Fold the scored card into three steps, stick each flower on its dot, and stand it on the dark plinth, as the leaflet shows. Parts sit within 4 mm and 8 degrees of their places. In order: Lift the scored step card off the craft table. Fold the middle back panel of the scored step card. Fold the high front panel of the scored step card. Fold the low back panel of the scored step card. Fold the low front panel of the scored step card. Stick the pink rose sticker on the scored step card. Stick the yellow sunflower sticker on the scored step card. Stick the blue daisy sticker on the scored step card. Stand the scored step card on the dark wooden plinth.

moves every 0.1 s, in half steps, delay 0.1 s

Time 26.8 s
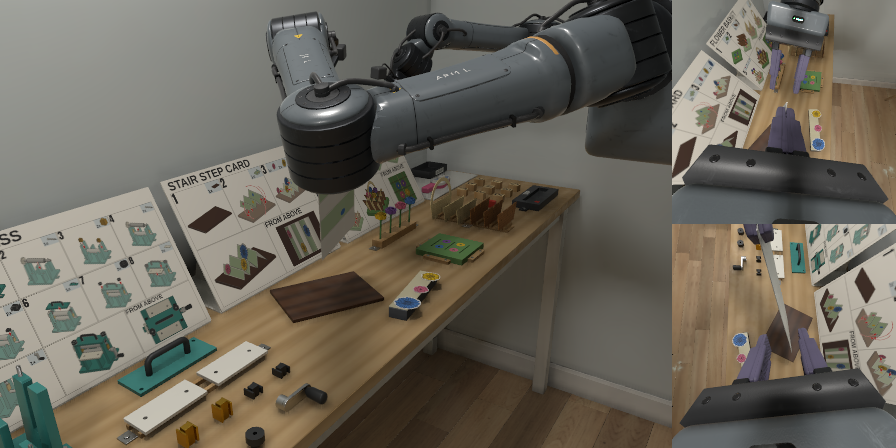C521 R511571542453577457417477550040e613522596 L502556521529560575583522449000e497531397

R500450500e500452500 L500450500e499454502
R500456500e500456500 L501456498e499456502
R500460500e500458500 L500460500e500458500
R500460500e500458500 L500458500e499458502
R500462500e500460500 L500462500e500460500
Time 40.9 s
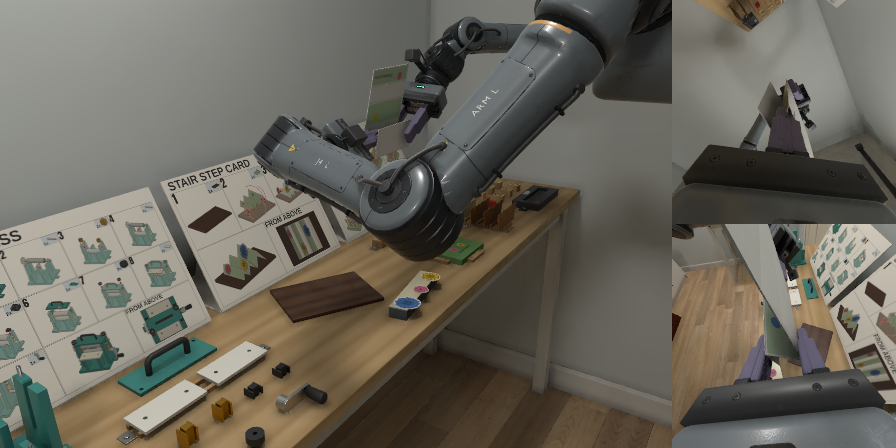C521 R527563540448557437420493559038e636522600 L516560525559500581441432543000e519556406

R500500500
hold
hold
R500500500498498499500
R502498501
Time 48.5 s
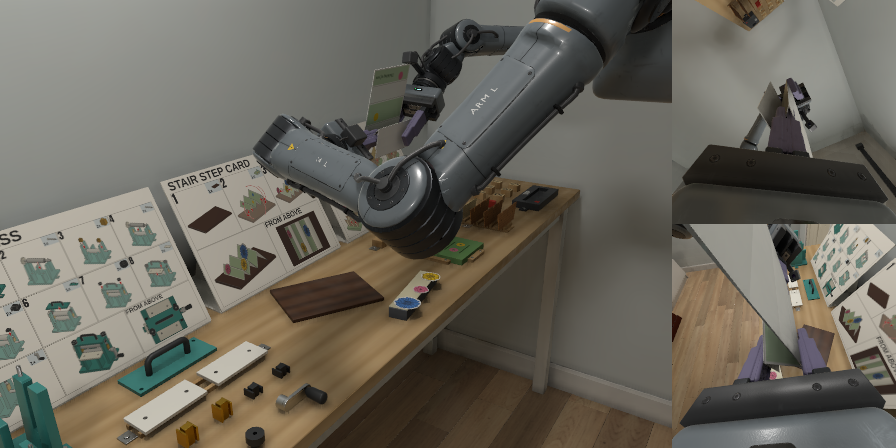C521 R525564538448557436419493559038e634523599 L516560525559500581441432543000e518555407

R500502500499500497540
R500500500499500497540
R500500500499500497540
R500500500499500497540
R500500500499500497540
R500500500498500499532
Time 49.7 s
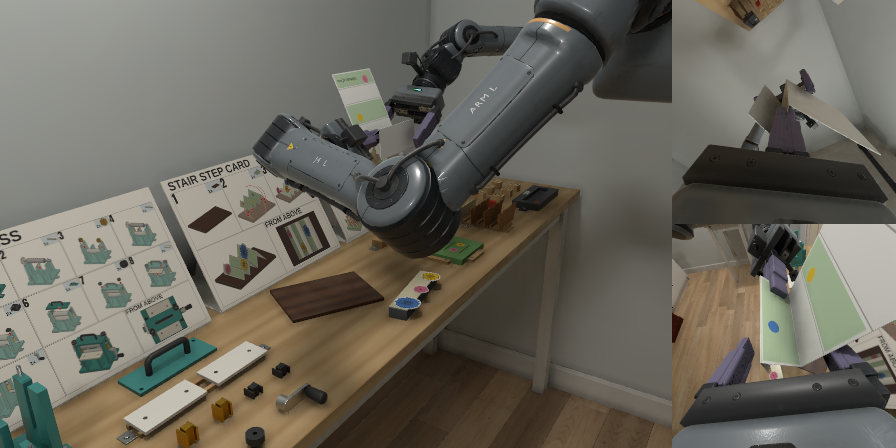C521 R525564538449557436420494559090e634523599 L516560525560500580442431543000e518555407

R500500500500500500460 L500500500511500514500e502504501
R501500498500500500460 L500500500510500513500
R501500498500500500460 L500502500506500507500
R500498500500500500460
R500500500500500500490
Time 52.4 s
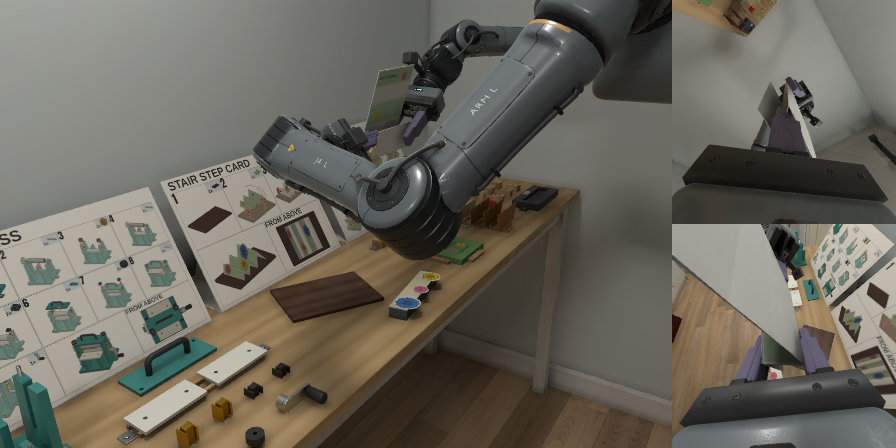C521 R525564538448557436420493559043e635523599 L515560525559500581449423538000e518555406

R500500500499500497540
R501500498500500500531
hold
R500500500
hold
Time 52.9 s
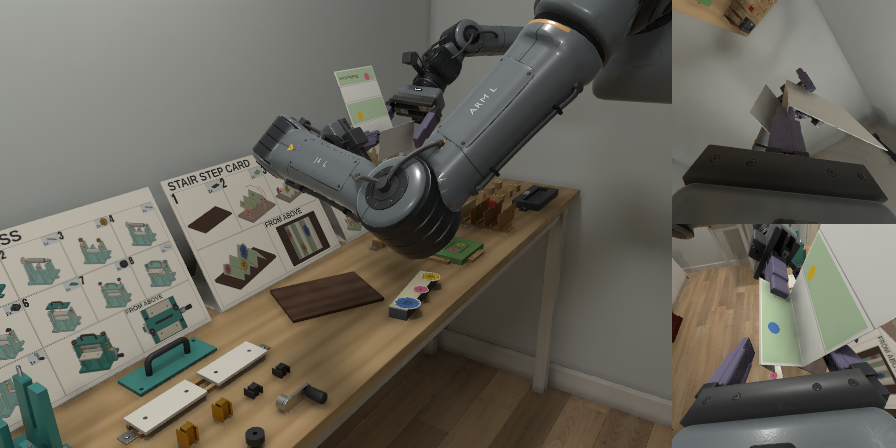C521 R525564538449557436419494559090e634523599 L516560524560500580450422538000e518555406

hold
hold
hold
L500498500506500507500
L500498500511500516500
L499500502517500525500
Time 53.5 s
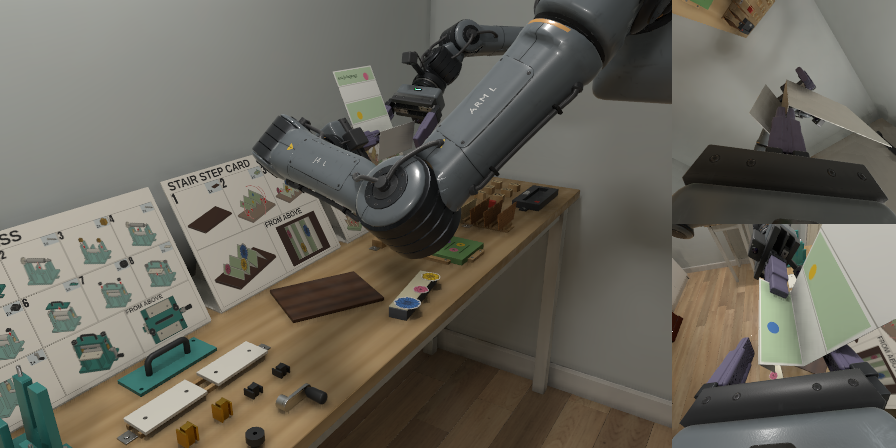C521 R525564538449557436419494559090e634523599 L516560524560500580453419535000e518555406

L499500502525500533500
L500500500529500539500
L501500498530500542500
L500500500529500539500
L500500500527500534500
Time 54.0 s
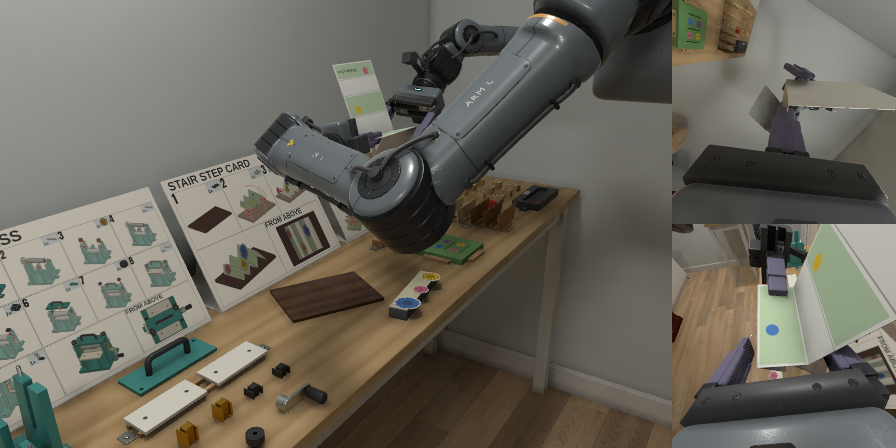C521 R525564538449557436419494559090e634523599 L516560525560501580484402513000e516552405

L500500500521500527500
L500500500513500519500
L500500500
hold
L500500500500500500500
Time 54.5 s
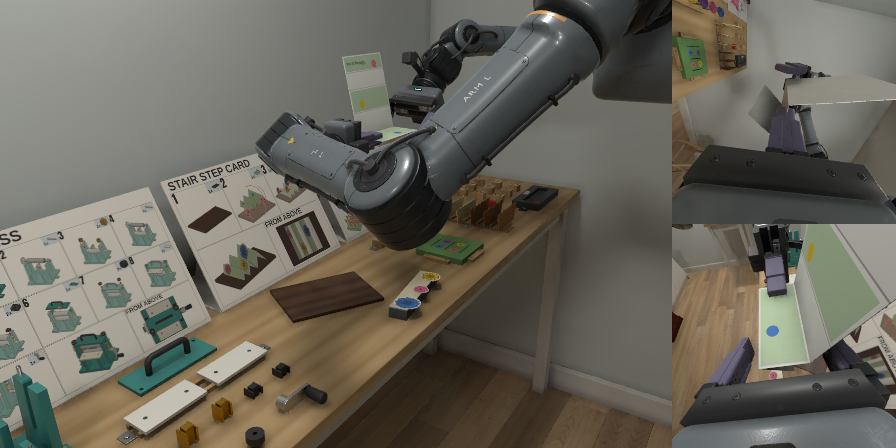C521 R525564538449557436419494559090e634523599 L516560525560501580503400499000e515550403

hold
R500500500500500500504
R499502502 L500500500496500494500
R498506504501500503500 L500500500489500484500
R496512505504500506500 L500502500481500474500
R497516507506502507500 L500502500475500467500
R496518509507502510500 L500500500472500464500
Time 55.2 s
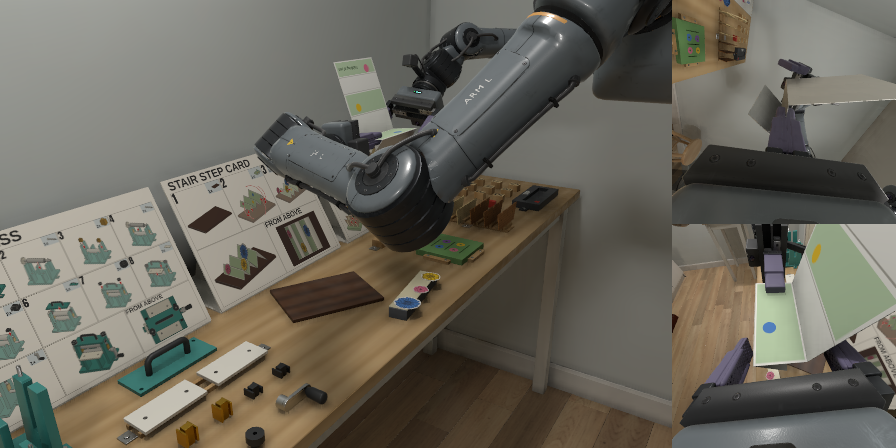C521 R525566539447557437420490559094e635524599 L516560525560501580488401510000e515551404

R496518509507500510500 L500500500470500460500
R494518508507500510500 L500500500470498458500
R494518508507500510500 L500500500470498458500
R496520509507500510500 L500500500470500458500
R495516511509500510500 L498500499470500460500
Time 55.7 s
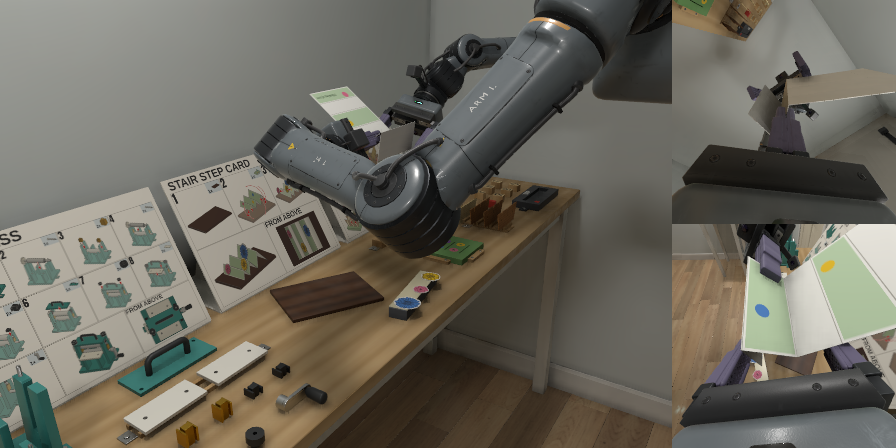C521 R523571541442555441421479558094e637526599 L516560525559500580452420536000e518554405

R494512508507500510500 L500500500471500461500
R497510507505500509500 L502500501474500464500
R498508505506500507500 L502500501479500473500
R498502504 L500500500486500483500
R497500501501500503500 L500500500493500490500
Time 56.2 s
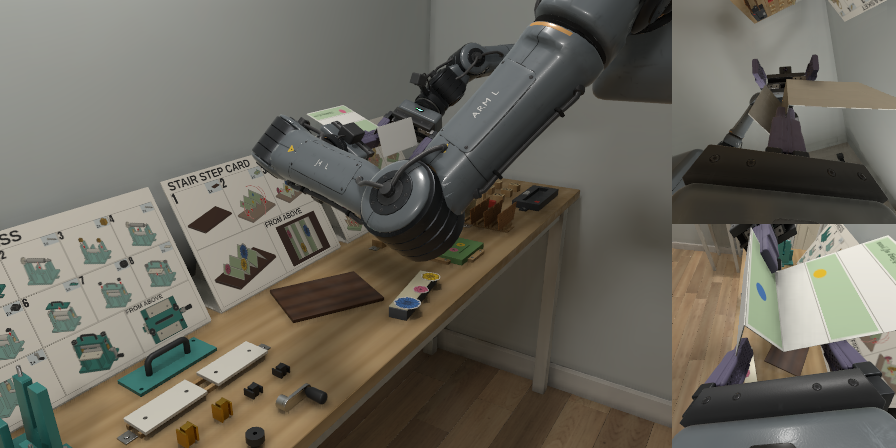C521 R522574543438554444423470556094e639527598 L516560525559500580431449551000e519556407

R499500502 L500500500
hold
hold
R500500500500500500460
R500500500500500500460
R500500500500500500460
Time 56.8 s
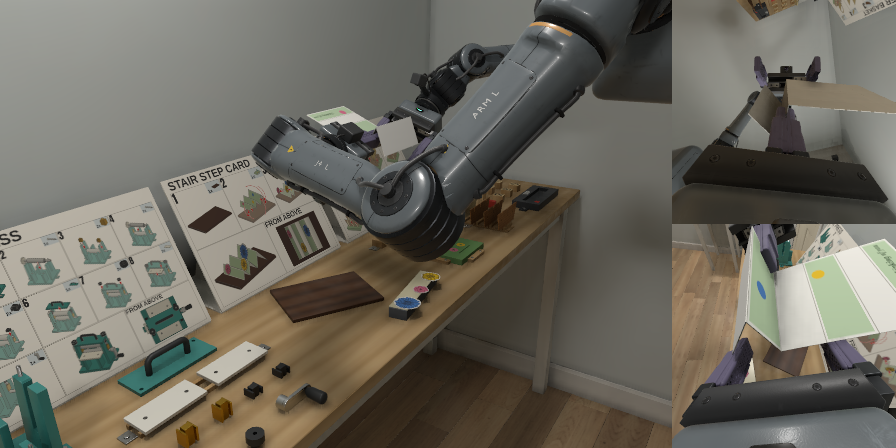C521 R522574544437554444423469556094e639527598 L516560525559500580429452552000e519556408

hold
R500500500500500500460
R500500500500500500460
R500500500500500500460
R500500500500500500460
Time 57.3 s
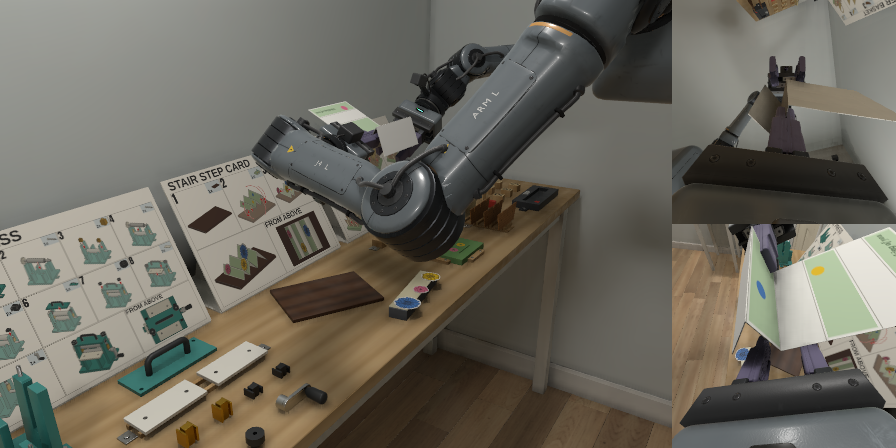C521 R522574544437554444423469556034e639527598 L516560524559500580429452552000e519556408

hold
hold
hold
R499498497
hold
hold
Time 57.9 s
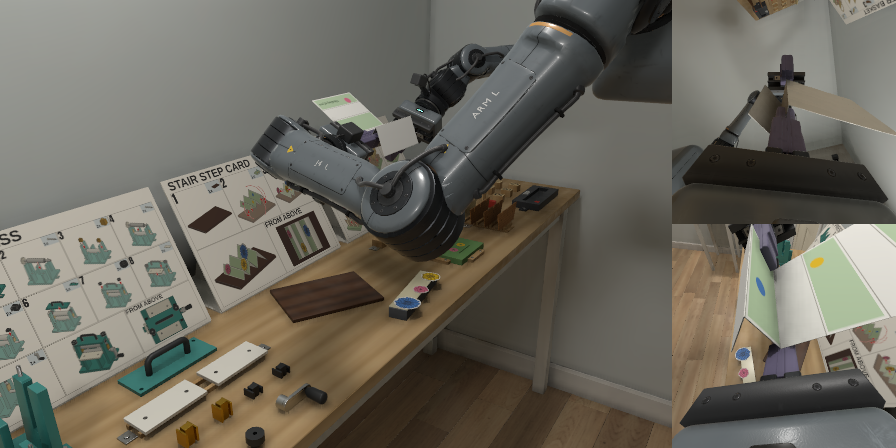C521 R522574544437554444423469556000e639527598 L515560524560500580429452552000e519556408

R499498497500500500540
R499498497500500500540
R499498497500500500540
R499498497500500500540
R499498497500500500540
R498500499500500500540
R499500502502500501540
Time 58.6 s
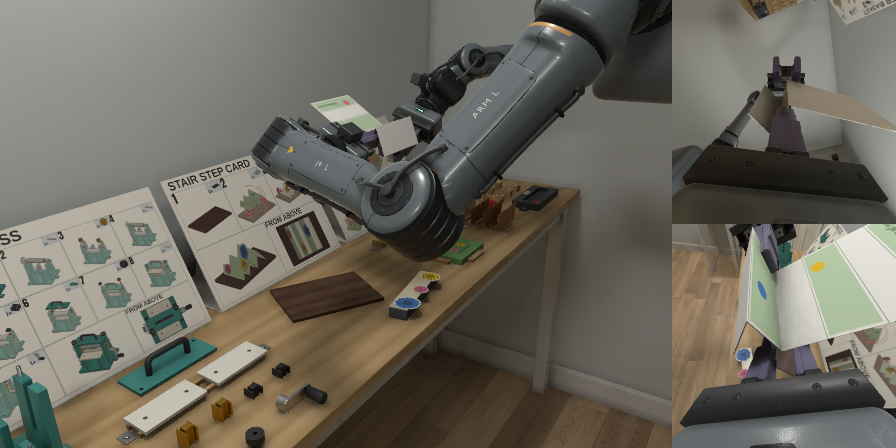C521 R522573543437554444423469557033e639527598 L516560524559500580429452552000e519556408

R499500502503500499540
R502500501501500498539
hold
hold
hold
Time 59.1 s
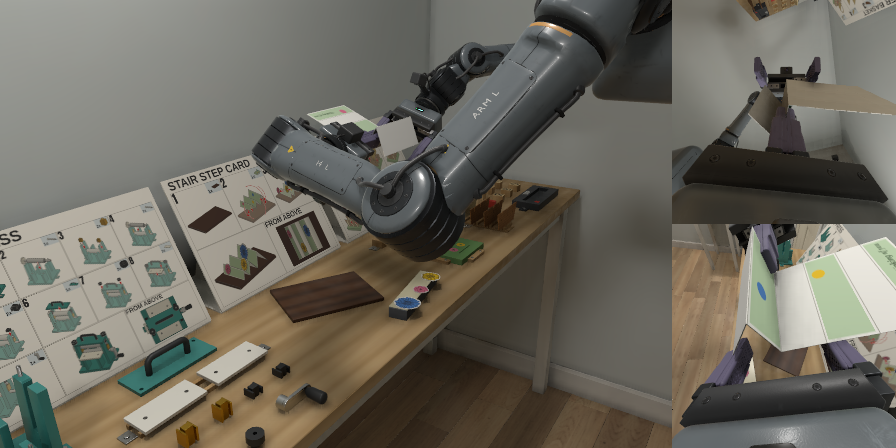C521 R522573543437554444423469556094e639527598 L516560525559500580429452552000e519556408

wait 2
R502500496494500499500
R503498493486500498500 L500500500501500503500
R507494490476498496500 L500500500505500504500
R510492487466496494500 L500498500506500505500
R509488484457494494500 L500500500506500507500
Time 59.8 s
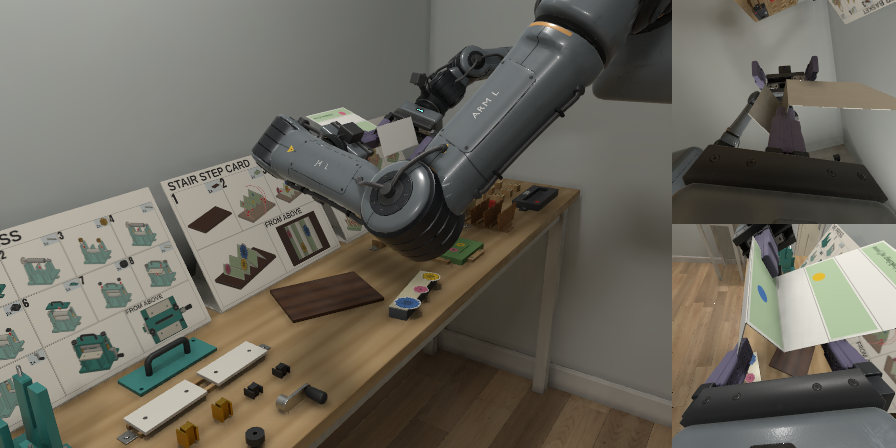C521 R523573542439549438422477559094e640529598 L516560524559500580430450551000e519556407

R509484484452496494500 L500500500505500509500
R509480484451498496500 L500500500505500509500
R506476487448500499500 L500500500507500510500
R501474487447504501500 L500500500508500508500
R500474489448506503500 L500500500506500507500
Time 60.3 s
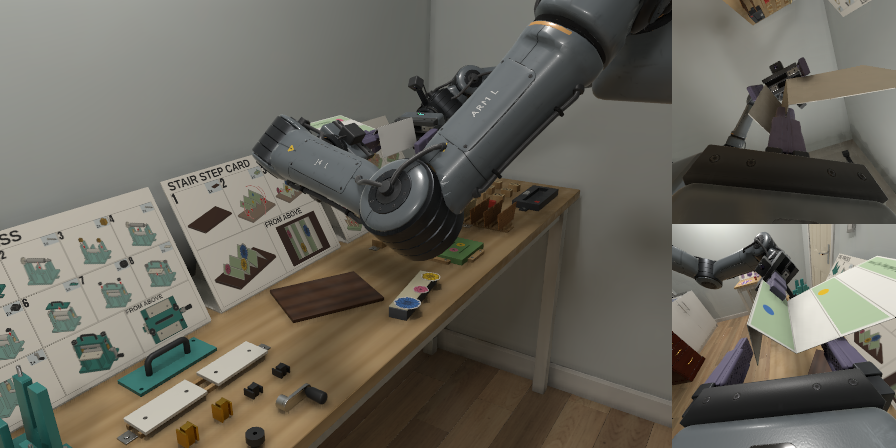C521 R525568538442519421420508560094e642537594 L516560525560500580435442548000e519556407

R498474495451508511500 L500500500505500509500
R496474498454508519500 L500500500507500510500e503502503
R494474499462510527500 L500500500508500508500
R495476502470510528500 L500500500506500507500
R495482502479508523500
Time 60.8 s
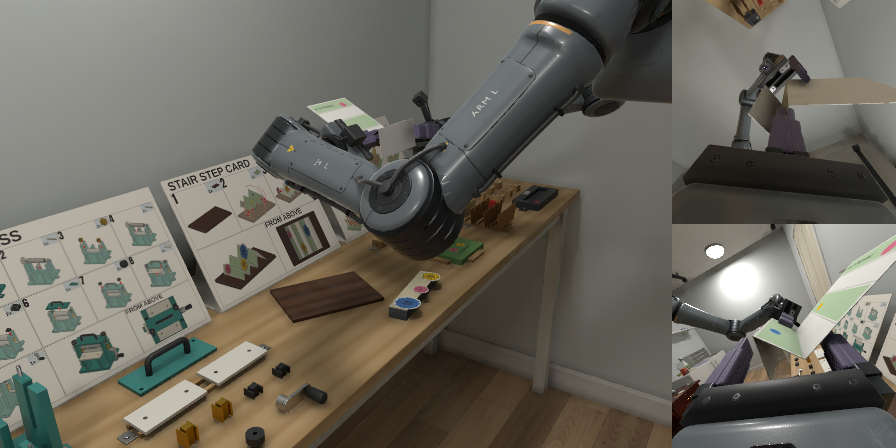C521 R525561537438476425422523558094e646551584 L516560525560500580439434545000e519556407

R497488501484506517500 L500500500501500503500
R499494502491504509500 L500500500501500503500
R500498500
hold
hold
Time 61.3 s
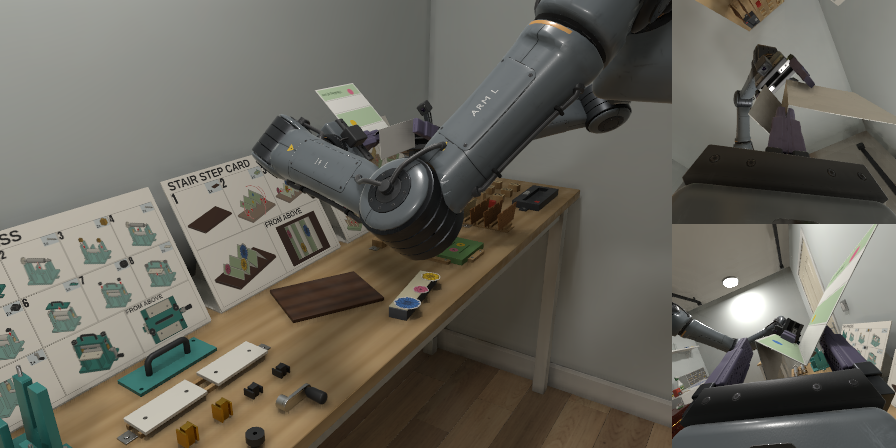C521 R524558537439459432421520559094e645557577 L516560524560500580442432544000e519555407

R500500500500500500460
R500500500500500500460
R498498499500500500460
hold
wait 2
R500500500500500500460
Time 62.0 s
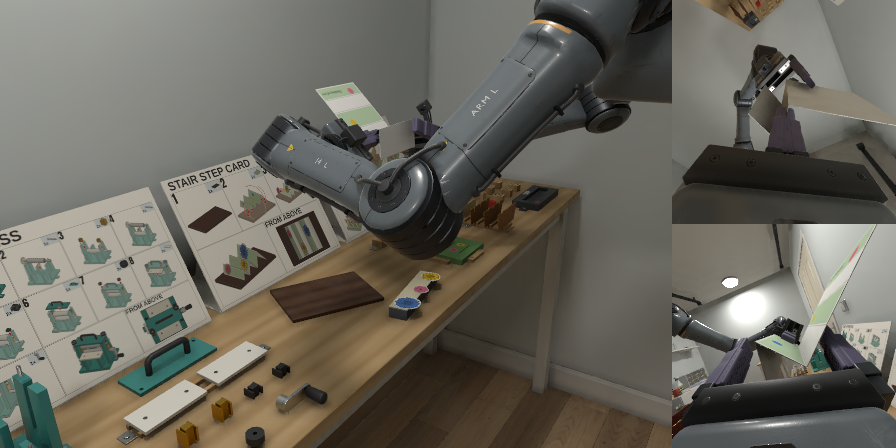C521 R524557537439459432421520559089e645557577 L516560525560500580442432544000e519555407

R500500500500500500460
R500500500500500500460
R500500500500500500490
R500500500500500500490
R500500500499500497490
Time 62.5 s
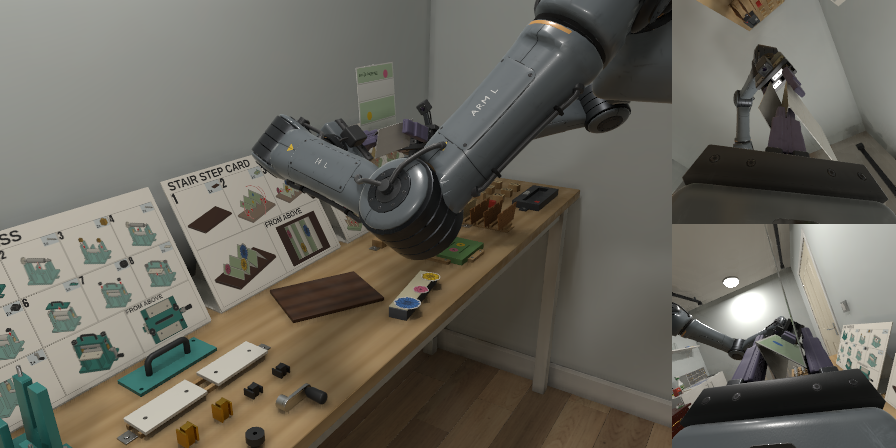C521 R524557537439459432421519558048e645557578 L516560525560500580441432544000e519555407

hold
R499500502
L500500500503500503500
hold
L500500500
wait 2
R500500500
R503500499
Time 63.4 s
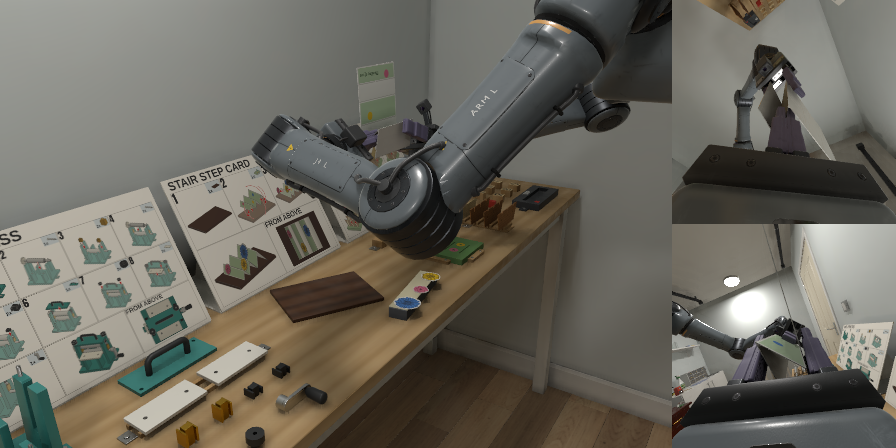C521 R524557537440459431421519558048e645557578 L516560525560500580441432544000e519555407

R503498497
R503498497
R503498497498500499500
hold
hold
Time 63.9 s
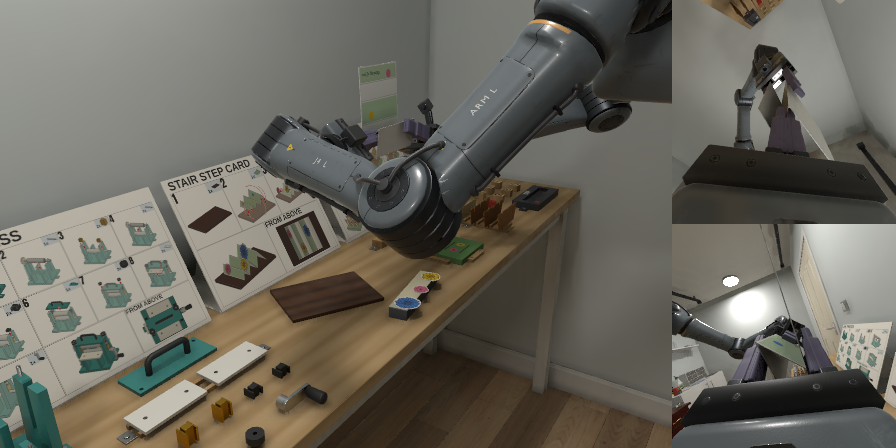C521 R525557537439460432421519559048e646557578 L516560524561500580442432544000e519555408

R500500500496500498540
R497500501496500498540
R497500501498500499540
R497500503498500499540
R497500503497500497540
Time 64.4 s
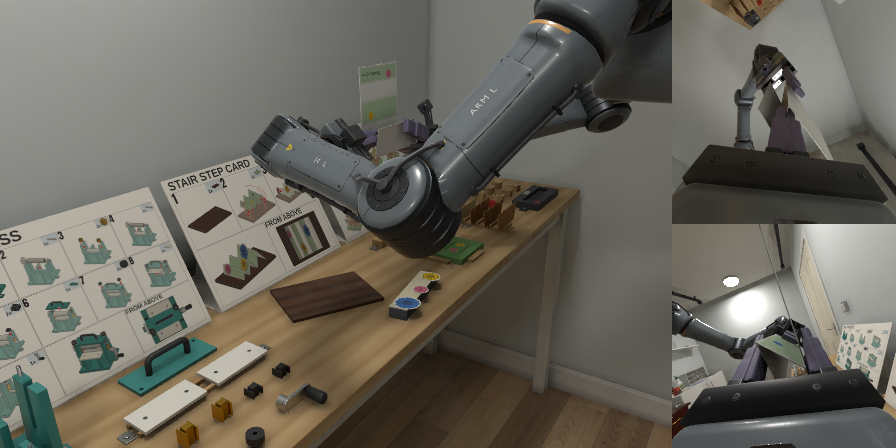C521 R524557537440459432421519559048e645557578 L516560525560500580442432544000e518555408

R499500502499500497531
hold
R500500500
hold
hold
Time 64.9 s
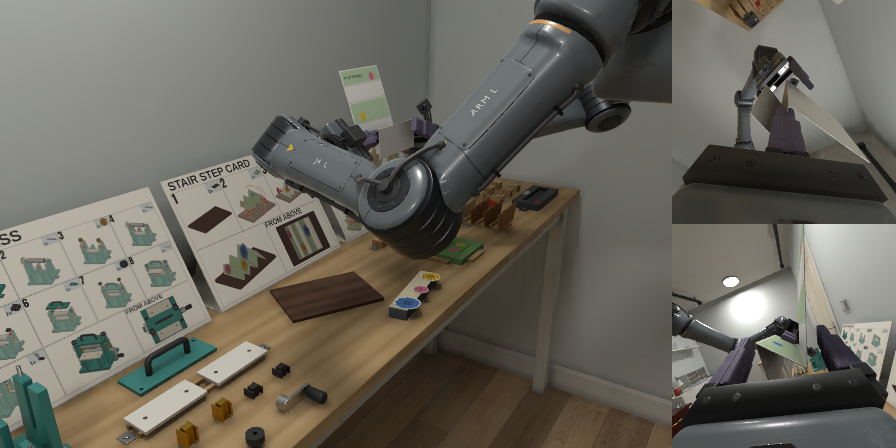C521 R524557537439460432421520558088e645557578 L516560525560500580442431543000e519555407

hold
hold
R499496502502500496500 L500500500499500497500
R498492505503498493500
R497486512508496488500 L500500500500500500500
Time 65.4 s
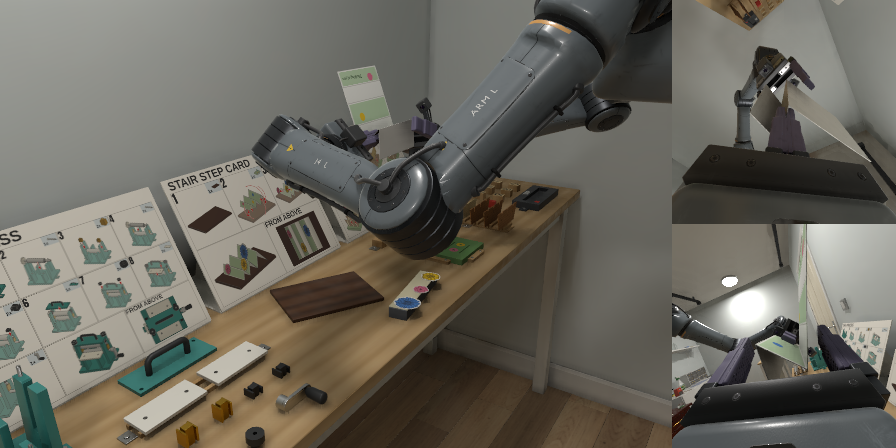C521 R524557537439461431422521558090e645557578 L516560524560500580441432544000e519555407

R494480513511496485500
R494480515513494482500
R493482516513492480500
R491486520515494481500
R490488522515494481500
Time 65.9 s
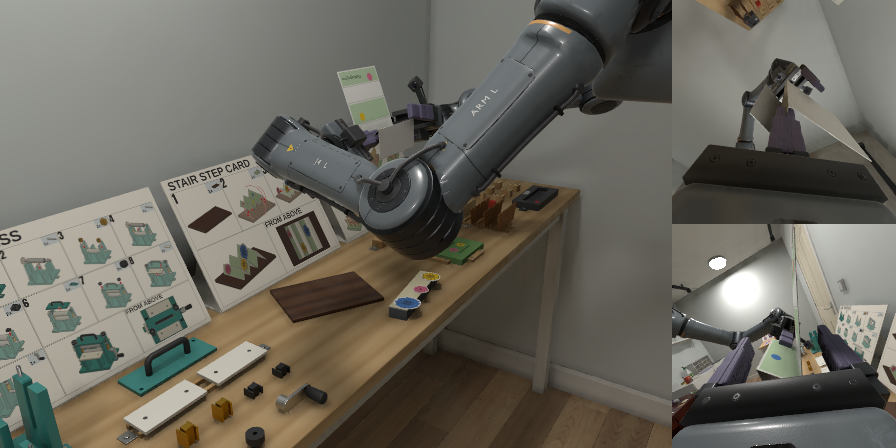C521 R522552541438479425422527557090e645549586 L516560524560500580442431543000e519555407

R488490521513492480500
R487490520513494482500
R491494516510496487500
R495498511507496490500
R497498507
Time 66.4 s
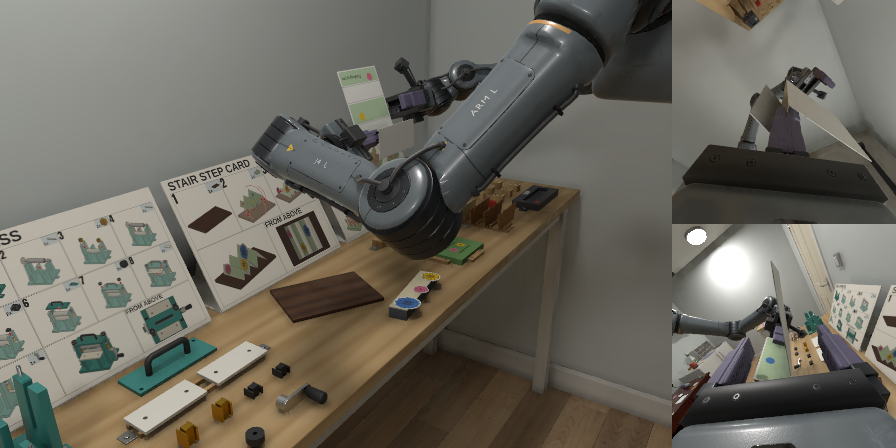C521 R520550546440498420424533556090e640539592 L516560525560500580442431543000e519555407

hold
hold
hold
R499502497501498498460
R499502497500498496460
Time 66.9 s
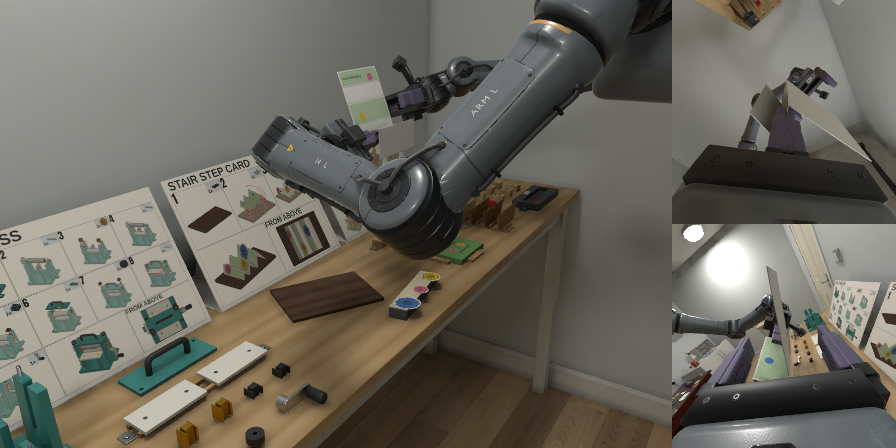C521 R519549547440499420424534556090e639537593 L516560524560500580442431543000e519555407

R498500499499500497460
hold
R500500500500500500460
R500500500500500500460
R500500500500500500460
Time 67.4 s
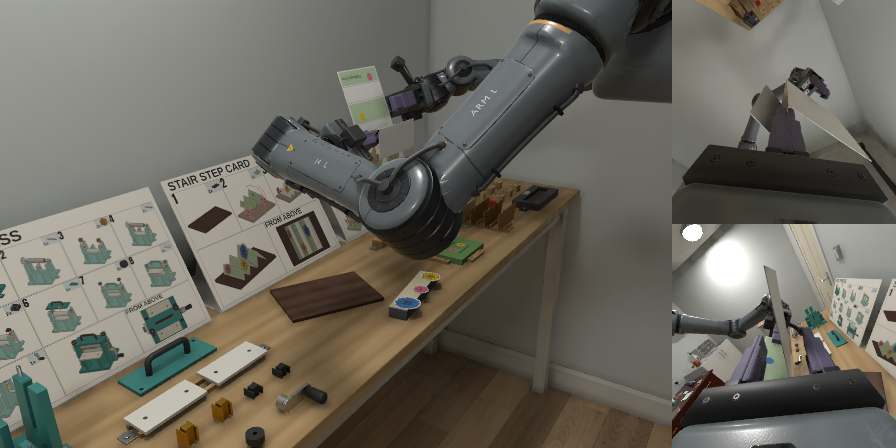C521 R519549547441500419425535555050e639537593 L516560524560500580442431543000e519555407

R500502500500500500460
R500500500500500500460
R500500500
hold
hold
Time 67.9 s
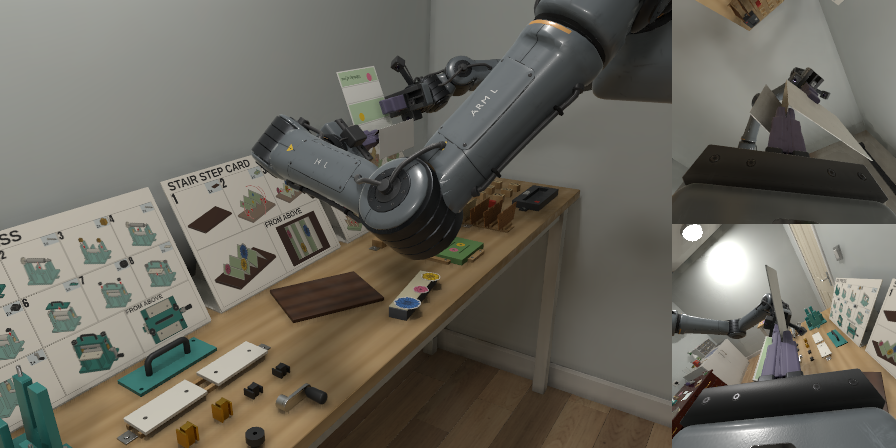C521 R519550547441500419425535555001e639537593 L516560525560500580442431544000e519555407

L500500500500500500532
hold
hold
hold
hold
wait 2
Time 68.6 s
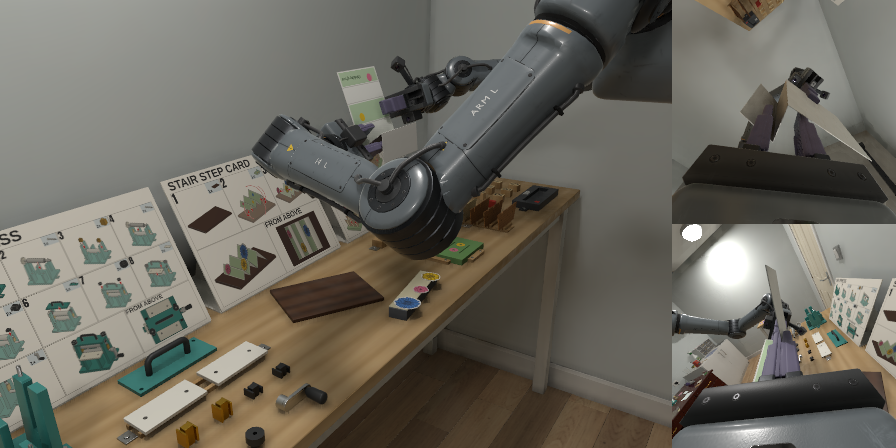C521 R519550547441500419425536555000e639537593 L516560525560500580442431543032e519555407

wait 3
L498500499
L489500486
L478500471
L472500464
L475500467
L487498481
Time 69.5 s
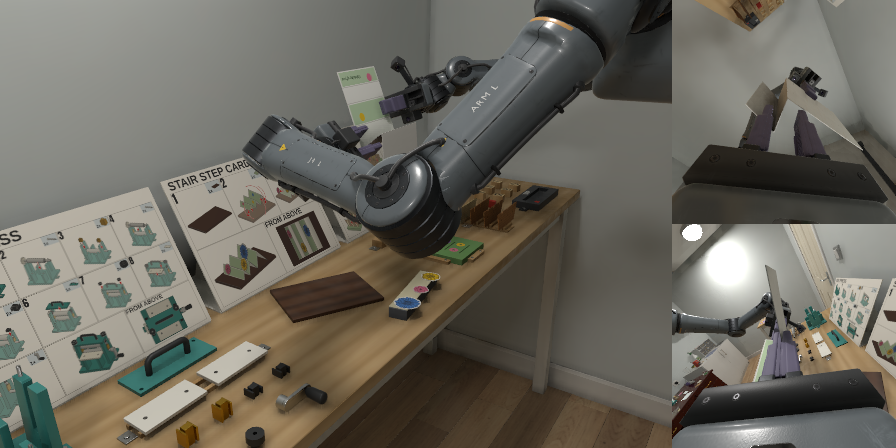C521 R519550547441500419425535555000e639537593 L512560519560500580442431544032e518553404

hold
hold
L497498503500502491520
L491494505499502482500
L483490508498504471500
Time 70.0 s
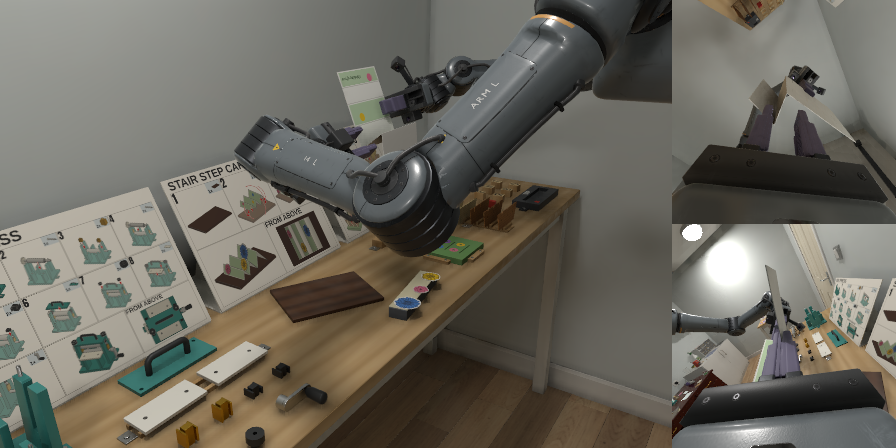C521 R519550547441500419425536555000e639537593 L510560517560499580440433544032e517552403

L480486511497508462500
L477482512496510455500e483492538
L476482514495512452500e481486538
L476482514496512455500e480482539
L482480516497512457500e482486540
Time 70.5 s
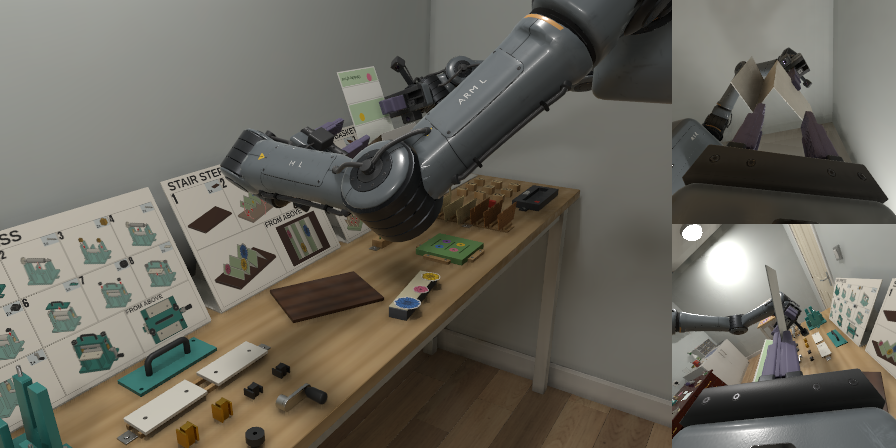C521 R519550547441500419425536555000e639537593 L504556520562478576423461551052e513551413

L495482522497512468500e495496537
L509482528498508479500e505510533
L523478537499504488500
L534478541
R500500500499500497500 L534478541
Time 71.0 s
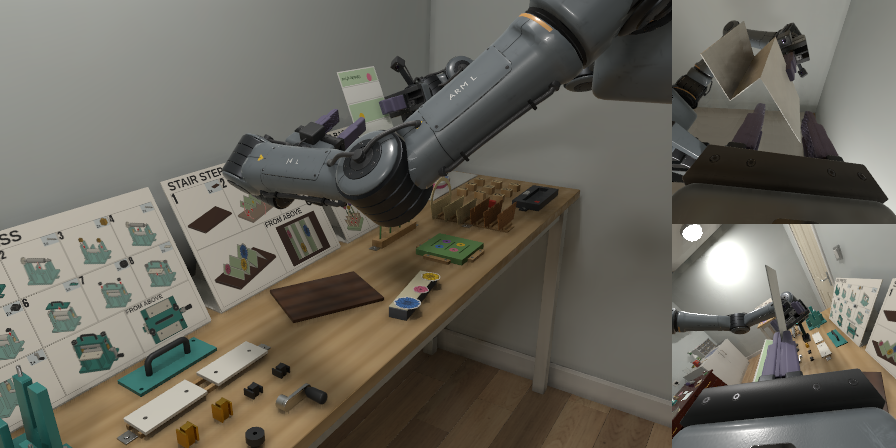C521 R519550547441500419425535555000e639537593 L504550527560463571421483559052e513551422

R500500500498500495500 L531480538
R500500500490500487500 L524486530
R500500500482500477500 L516490518
R501500498472500464500 L508496508
R498500499468500455500
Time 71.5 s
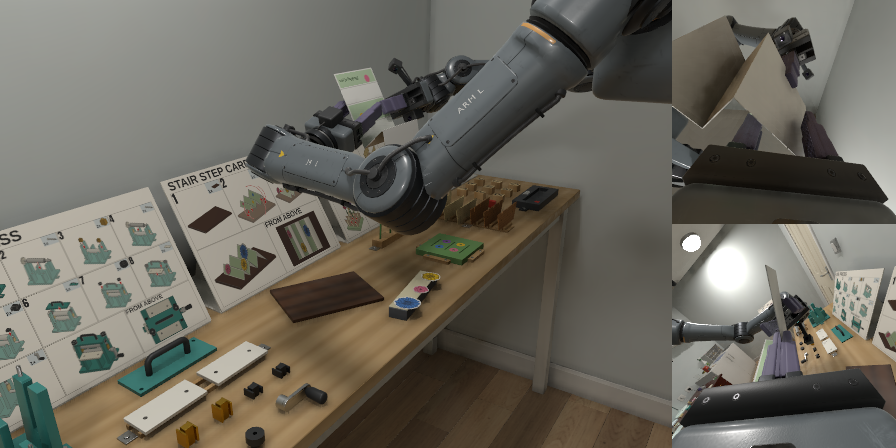C521 R519550547441500419429547552000e639538593 L512545536560463571421483559052e518556427

R498500499465500451500
R500500500465500451500e492518488
R500500500463500451500
R500498500463500451500
R500498500463500451500 L500500500
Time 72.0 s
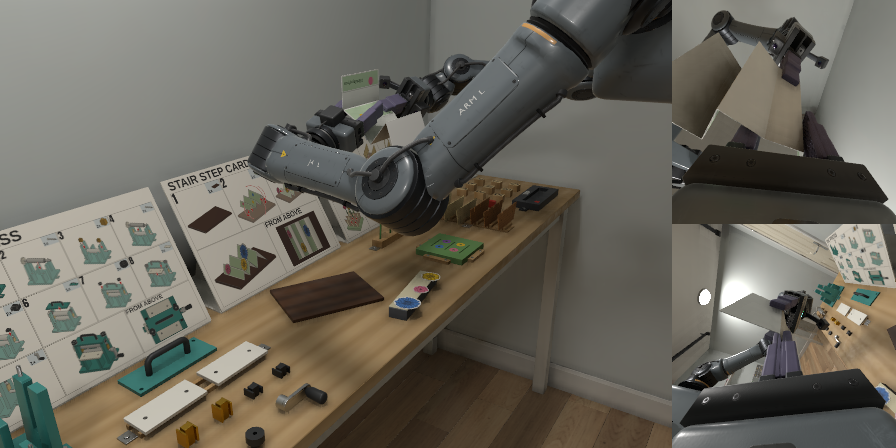C521 R519550547441500419461587529000e637542590 L512545536560464571421484558053e518556427

R500496500463498451500
R501498498463498451500
R499498497462500452500
R500500500464500453500
R500500500469500458500
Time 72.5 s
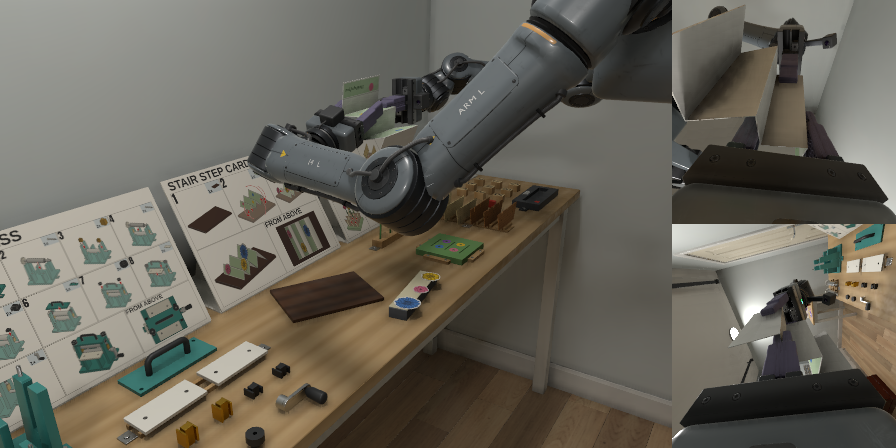C521 R519549547441500419506600496000e636545587 L512545536560464571421483558052e518556427

R499500502475500467500
R500500500484500477500
R500500500491500490500
hold
R500500500500500500500
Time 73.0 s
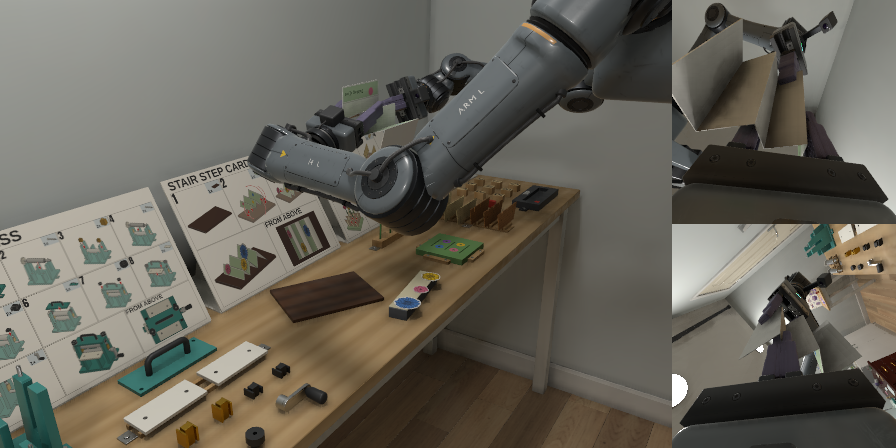C521 R519549547441500419533592476000e635547585 L512545536560464571421483559052e518556427

hold
L500500500500500500490
L500502500500500500490
L502502501500500500490
hold
hold
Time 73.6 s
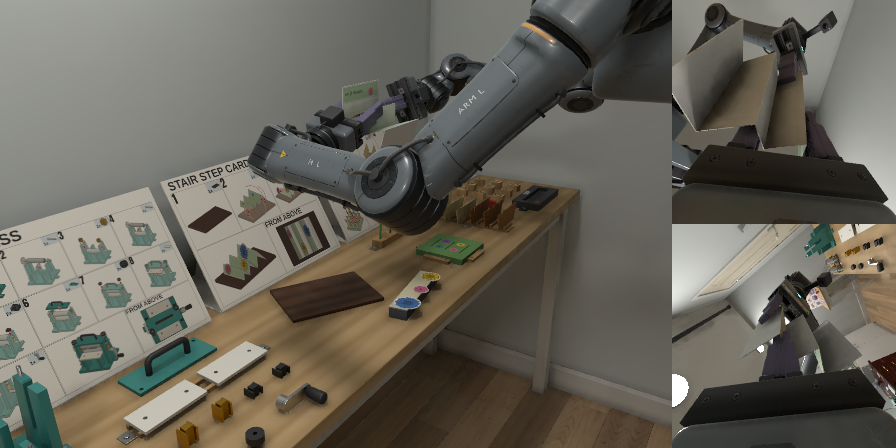C521 R519550547441500419533591476000e635547586 L512545536560464571421483558051e518556427

L500500500500500500490
L500500500500500500490
L500500500500500500490
hold
hold
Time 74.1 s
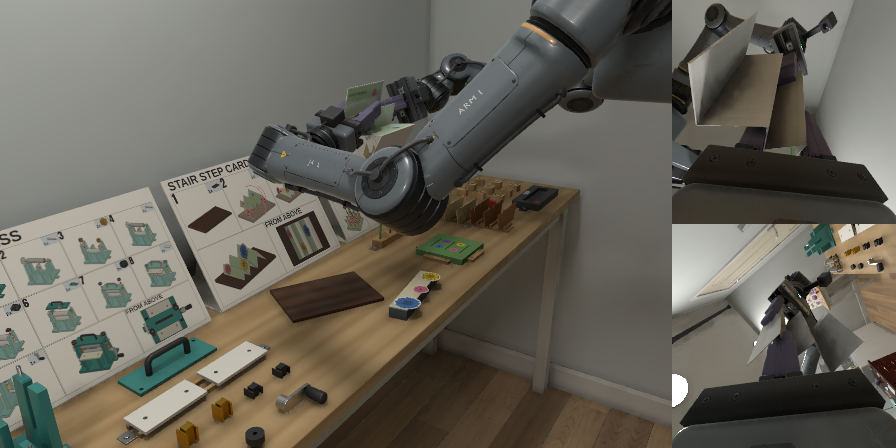C521 R519549547442500419533591476000e635547586 L512545536560464571421483558041e518556427

hold
L501502498
L503502499
L503502497
L503500497
